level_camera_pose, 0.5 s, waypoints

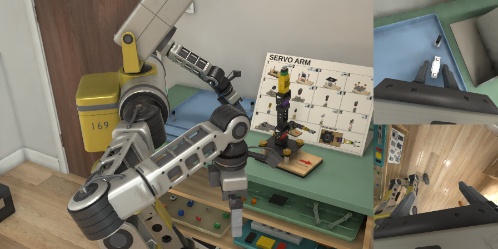R 58 627 792, 0 100 0, 9 0 -100, 110. L 168 851 1717, 48 85 23, 42 0 -91, 34. Base. Camera 876, -3 46 89, 100 6 0
R514657448500600500509500400110 L542713679548585523542500409034 B500500500

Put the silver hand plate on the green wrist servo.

L543714680549585522542499409034
